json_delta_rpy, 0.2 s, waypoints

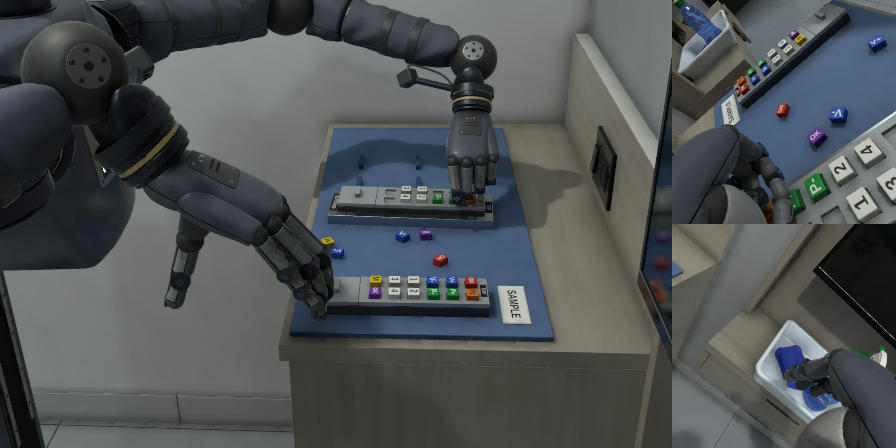R 320 -347 260, 0 0 -100, 100 0 0, 96, tips 15 -12 123, 21 106 124, 4 106 125, -13 107 122, -28 104 102. L 577 249 42, -1 -3 -100, 13 99 -3, 0, tips 18 -39 105, 19 -51 107, 6 -44 74, -10 -40 66, -21 -39 59. Base. Camera 403 -959 643, -1 89 -47, 100 0 -3

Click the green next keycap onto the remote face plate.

{"right": {"position": {"x": -1.0, "y": -0.2, "z": 0.9}}, "left": {"position": {"x": -1.7, "y": 0.2, "z": -0.1}, "rotation": {"roll": 0.1, "pitch": -0.1, "yaw": 0.0}, "thumb": {"thumb_x": 0.6, "thumb_y": -4.7, "thumb_z": -2.0}, "index": {"index_x": 0.9, "index_y": 5.0, "index_z": -1.9}, "middle": {"middle_x": 0.0, "middle_y": 0.1, "middle_z": -2.6}, "ring": {"ring_x": 0.0, "ring_y": 0.0, "ring_z": -2.6}, "little": {"little_x": 1.0, "little_y": 0.0, "little_z": -3.0}}, "base": {"forward": -0.1, "left": 0.0, "turn_left": 0.0}}
